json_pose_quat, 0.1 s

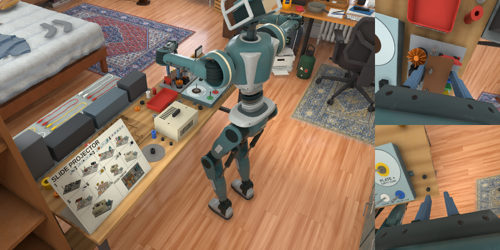R 390 -473 152, 0 0 -100, 26 -96 0, 31. L 544 66 84, 0 0 -100, 96 28 0, 65. Base. Camera -797 1195 1201, 55 -51 -67, -69 -73 -1
{"right": {"position": [0.390, -0.473, 0.152], "rotation": [0.000, -0.991, -0.133, -0.002], "gripper": 0.031}, "left": {"position": [0.544, 0.066, 0.084], "rotation": [0.001, 0.602, 0.798, 0.001], "gripper": 0.065}, "base": [0.000, 0.000, 0.000]}

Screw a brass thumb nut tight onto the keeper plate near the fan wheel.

{"left": {"position": [0.543, 0.067, 0.086], "rotation": [0.001, 0.602, 0.799, 0.001]}}
